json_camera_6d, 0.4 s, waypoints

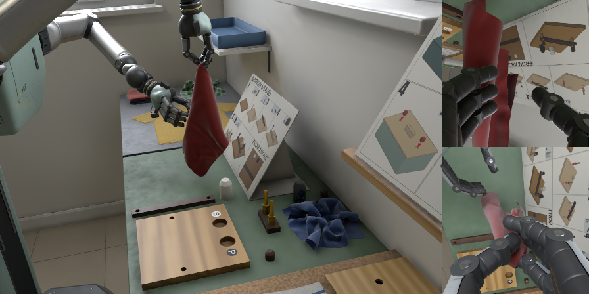R -59 -250 1186, 14 84 52, 96 -24 12, 0, tips 0 -3 144, 23 -4 144, 0 10 150, -23 -4 144. L -111 -105 1330, 77 59 -26, 54 -38 75, 37, tips 0 28 145, 23 -27 146, 0 -27 146, -23 -28 147. Base. Camera 662, -6 -90 -43
{"right": {"position": [-0.059, -0.250, 1.186], "rotation": [-0.221, -0.488, 0.844, 0.965, -0.236, 0.116], "gripper": 0.000, "thumb": [0.000, -0.003, 0.144], "index": [0.023, -0.004, 0.144], "middle": [0.000, 0.010, 0.150], "ring": [-0.023, -0.004, 0.144]}, "left": {"position": [-0.111, -0.105, 1.330], "rotation": [-0.341, 0.712, 0.613, 0.542, -0.384, 0.747], "gripper": 0.037, "thumb": [0.000, 0.028, 0.145], "index": [0.023, -0.027, 0.146], "middle": [0.000, -0.027, 0.146], "ring": [-0.023, -0.028, 0.147]}, "base": [0.000, 0.000, 0.000]}

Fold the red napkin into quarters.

{"right": {"position": [-0.058, -0.250, 1.186], "rotation": [-0.213, -0.489, 0.846, 0.967, -0.232, 0.109], "gripper": 0.000, "thumb": [0.000, 0.006, 0.139], "index": [0.023, -0.003, 0.145], "middle": [0.000, -0.005, 0.144], "ring": [-0.023, -0.005, 0.144]}, "left": {"position": [-0.073, -0.106, 1.342], "rotation": [-0.181, 0.712, 0.679, 0.800, -0.295, 0.523], "gripper": 0.033, "thumb": [0.000, 0.027, 0.145], "index": [0.023, -0.026, 0.146], "middle": [0.000, -0.024, 0.147], "ring": [-0.023, -0.026, 0.147]}, "base": [0.000, 0.000, 0.000]}
